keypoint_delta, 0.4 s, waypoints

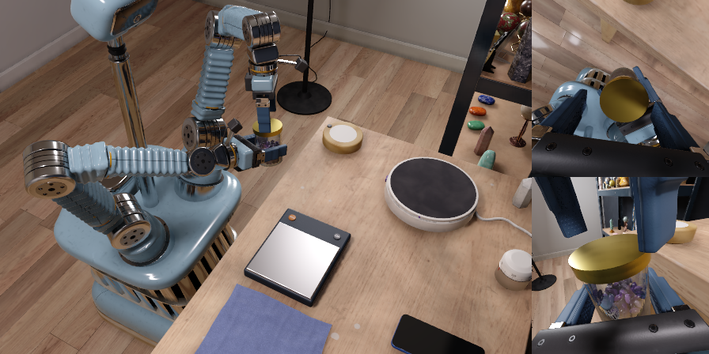R 23 882 1011, 81 21 55, 59 -17 -79, 70. L 9 802 1022, 7 99 -15, -13 -14 -98, 94. Camera 1743, 0 70 71, 100 -1 0

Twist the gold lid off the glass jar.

R500499500506499492494502508 L500518493498498498501500497
